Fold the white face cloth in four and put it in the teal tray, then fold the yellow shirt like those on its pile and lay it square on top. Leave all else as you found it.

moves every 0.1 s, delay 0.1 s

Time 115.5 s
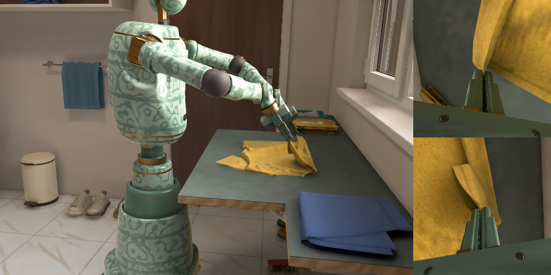C515 R586595607557582499582444487002e512534552 L611609688557581514418556513002e541532732

R482518502 L491505501499500500500
R483519502 L491506500
R483520502499500499500 L491506501499500499500
R485520502 L492506501
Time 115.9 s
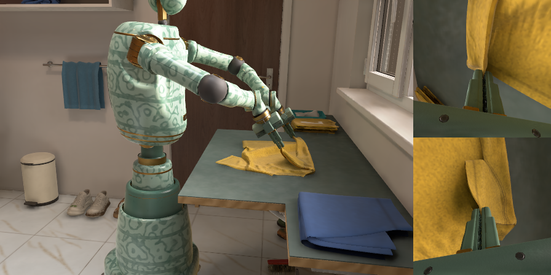C515 R578603608557582498582444487002e509538551 L607611688557581513418556512002e541533734

R486519502 L493506501
R489517502500501500500 L494505500
R491514501 L495505500499501500500
R493511501 L496503500
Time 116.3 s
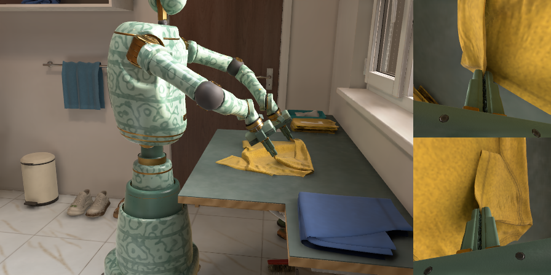C515 R573611609557582497581443487002e507544551 L605614689558580512419557512002e540534736

R495507500 L497502500
R497504500
hold
L500500501
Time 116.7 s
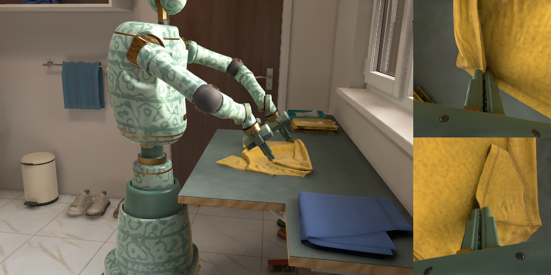C515 R571614609557582497581443487002e505546551 L603615689558581511419557513002e539535736

hold
hold
hold
R500499500500500499510 L499499500500500499510
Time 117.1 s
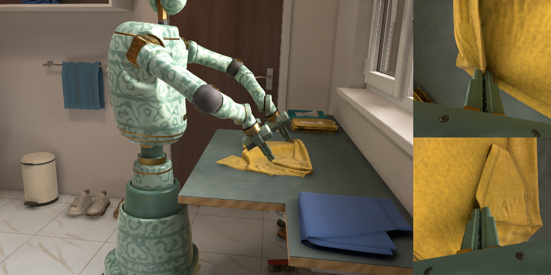C515 R571615609557582497581443487002e505546551 L604615689558581511419557513002e539535736

R500499500500500499506 L499499500500500499506
hold
hold
R499499500500500500511 L500499500500500500511
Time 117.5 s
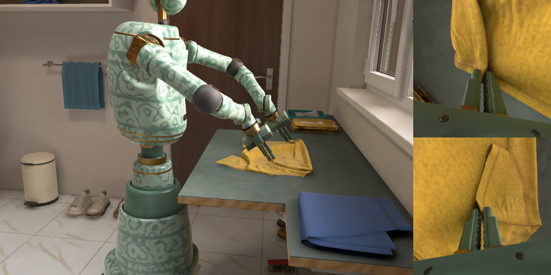C515 R571614609558581497580442487006e505546551 L603615689559580511419558513007e539535737

hold
R499498500500500500521 L499498500500500500522
R499498500
R498497500499500500504 L498497500500500500504
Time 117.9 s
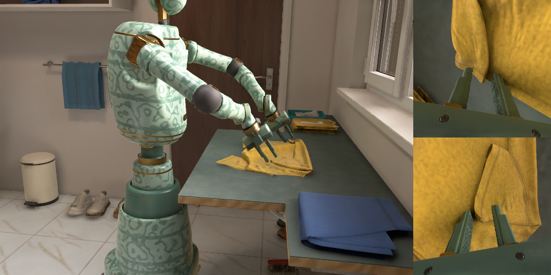C515 R571614609558581497581442487029e505546551 L603615689559580511419558513029e539535737

R496495500500500501500 L496495500500500501500
R494492501 L493491500499500502500
R490487501500500502500 L490486500499501502500
R487483501500500502503 L487483500499501502503e499486511
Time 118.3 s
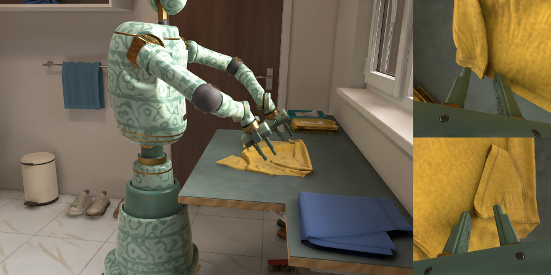C515 R569612609557582497581443487033e505545550 L601612689557581510418556512033e539534738

R486481501500500503500 L485482501498501504500
R485481500500500505500 L484481500498501505500
R484482501500500507500 L483481500499501507500
R483481501500500508500e504484494 L483481499499501508500
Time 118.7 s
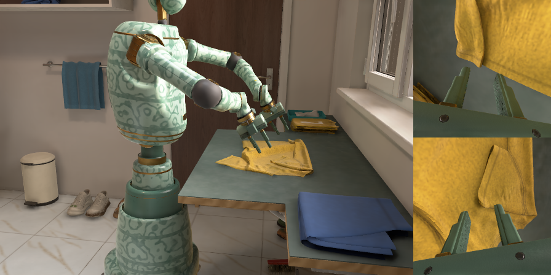C515 R563604610552585497584448487036e505541548 L595605689553585507415552513036e538528743

R482481500500500509500e504482494 L482481499498502509500
R481481500500501509500 L480481499498502509500
R480480500500501509500 L480479499498501509500
R479479500500500509500 L479478499498501509500
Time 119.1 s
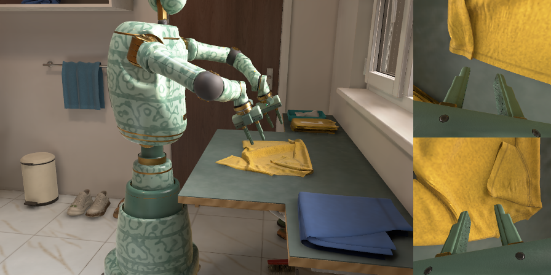C515 R555596610542591497590458486036e506535545 L587597688542591504410541514036e538522748

R478479500501500509500 L478478499499501510500
R477478500501501509500 L477478499499501510500
R476477500500501509500 L477476498498501509500
R476476500500500509500 L476475498498501509500
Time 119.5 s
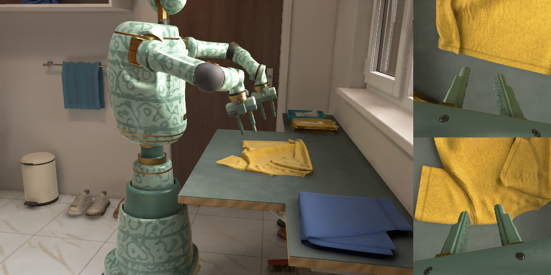C515 R546587610530595498594470485036e507528543 L578587688530596501405529514036e536516751

R475476500500500509500 L475475498498501509500
R474475500500501509500 L474475498499501509500
R478480500500501507500 L478479498499501508500
R483484500500500506500 L483483499499501506500
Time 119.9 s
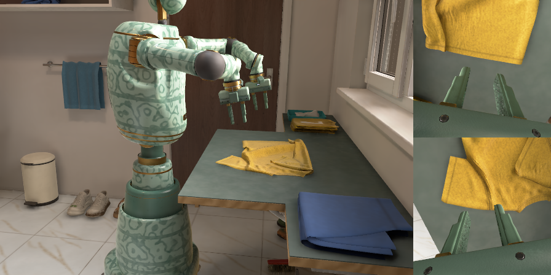C515 R535577610518598498597482485036e507519541 L568577687518598498403518515036e535510754

R491491500 L491491499
hold
hold
hold
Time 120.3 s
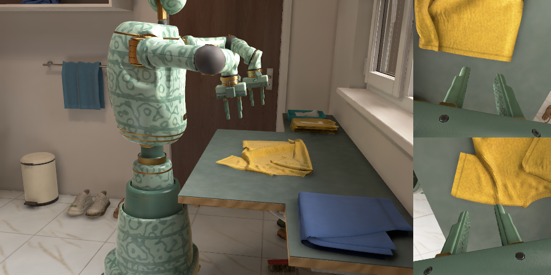C515 R532574610515599498598485485036e507515541 L564574686514599497402514516036e534507755

hold
B499500500
B490500500
B476500500
L496498501500500500500 B466500500
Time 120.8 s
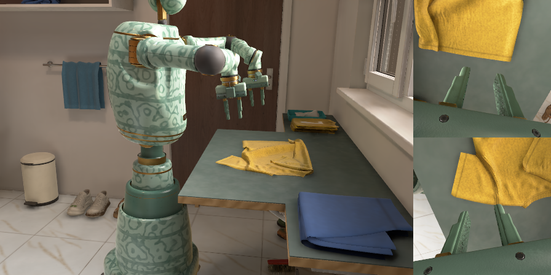C515 R532574610514599499598486485036e506515541 L564574687514599497402514515036e533507755

B467500500
R498499500 B479500500
L504502499
hold
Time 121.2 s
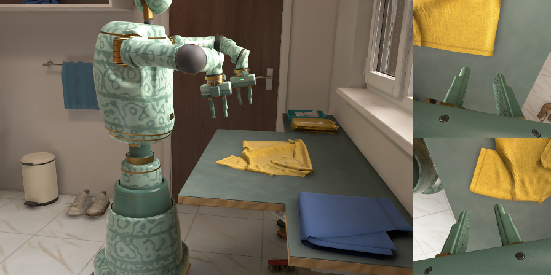C515 R517573612515599498598485485036e493515543 L549573689514599497402515515036e520507758

hold
hold
hold
hold
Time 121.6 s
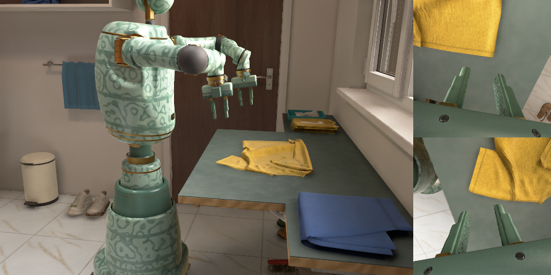C515 R519574612514599498598485485036e494515543 L551574689514599497402514515036e521507757

hold
hold
hold
R499500500 L499500500
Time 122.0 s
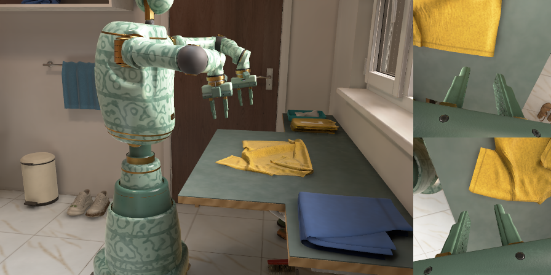C515 R519574612514599499598486485036e494515543 L551574689514599497402514515036e521507757

R500505500e501501500 L500505500e501507500
R500512500e504504500 L500512500e502516501
R500518500e506510500 L500519500e504525502
R500524500e507515499 L500525500500500501500e505529502
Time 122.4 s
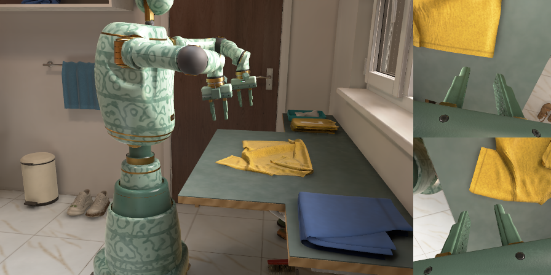C515 R519576612515599499598485485036e494516543 L551577689514599497402514515036e521510758

R500528500500500501500e507520500 L500529500e505532502
R500526500e507519500 L500526500e505529502
R500521500e507517499 L500521500e504525502
R499520500e507517499 L499520500e505524502
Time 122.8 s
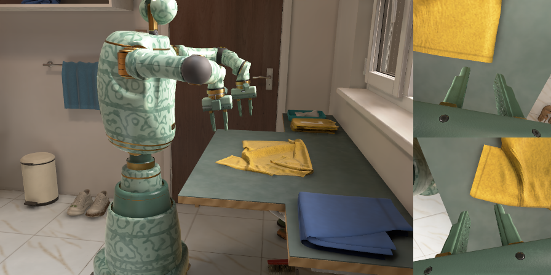C515 R519587612513599499598486485036e497523543 L551588689513599497402513515036e523523758

R500520500e507516499 L499520500e505523502
R500521500e508517499 L499521500e505524502
R500521500e508517499 L500520500e505524502
R499519500e508516499 L500519500e505524502
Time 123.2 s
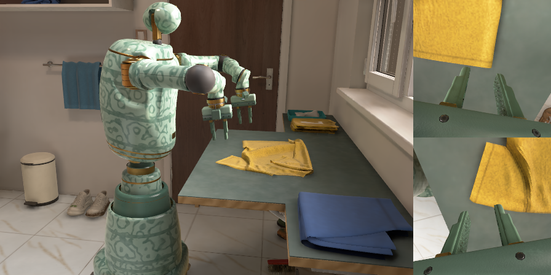C515 R519597612514599499598486485036e500530543 L551597689513599497402513515036e525533759

R499519500e508515500 L500519501e505524502
R499518500e508513500 L499518500e505522502
R499514500500500499500e508509500 L499513500e505520502
Re506501500 L499505500500500499500e504513502
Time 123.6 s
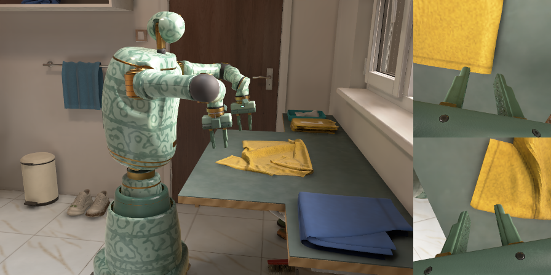C515 R519605612514599499598486485036e504537542 L551605689513599497402513515036e527543760

hold
hold
hold
R499501500
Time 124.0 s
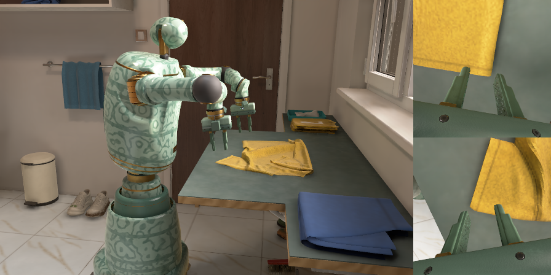C515 R519606612515599499598485485036e505537542 L551606689514599497402514515036e528546760

hold
R499503500 L500504500500499500500
R499508500500500501503 L500508500500498500500
R499514501 L501514501500497501500
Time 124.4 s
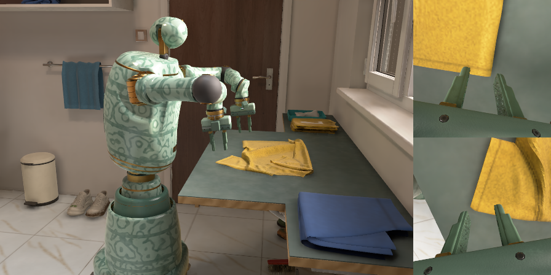C515 R519607612514599499598486485036e505537542 L551607689514599497402514515036e528546760

R499518501500500501500 L501518501501496502503
R498518501499500502500 L501519500501495502500
R498517501 L500517500500495501500
R498514501500500501500 L500515500500496501500
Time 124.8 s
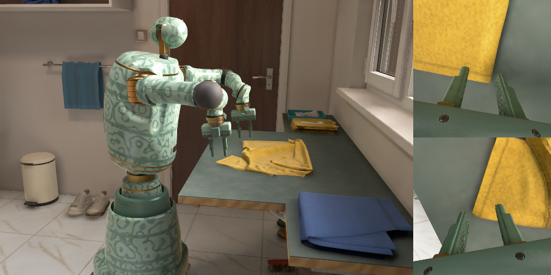C515 R518614612512599498598488485039e506542543 L552614689512599499401512510039e529550759

R498513500500501501500 L499513500500497501500
R499509499 L499509500
R499506500 L500505501500499500500
L500503501
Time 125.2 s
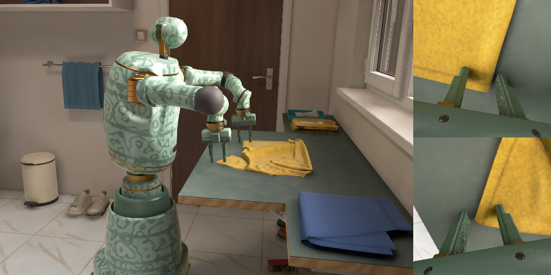C515 R518619612511599498598489484039e507546544 L552619689510599499401510505039e529553758

hold
hold
R501502500500500498495 L501503500500500497494
R503503500500500496490 L502503500500500495490
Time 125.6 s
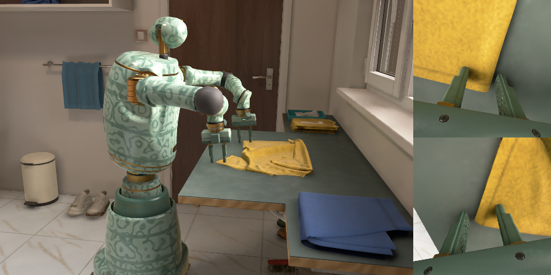C515 R518619612511599498598489484038e507546544 L552619689510600499401510505039e529553758

R506502500499500495500 L506503500500500495500
R506502500499500496494 L506503500500500496492
R507503499499500496500 L507503500500500495500
R506502499500500496494 L506503500499500495495
